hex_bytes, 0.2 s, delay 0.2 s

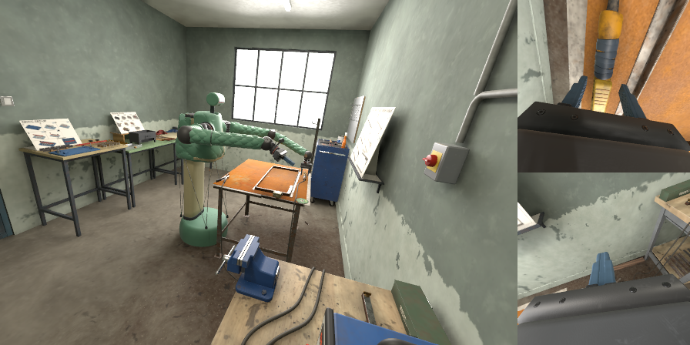R 240 346 1268, 81 45 -38, -43 1 -90, 0. L 555 693 2160, 0 100 0, -96 0 29, 58. Base. Camera 736, 3 32 95, 100 -9 0

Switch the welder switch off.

7FC805807800800800FFF8098AB64980080080077F800800800
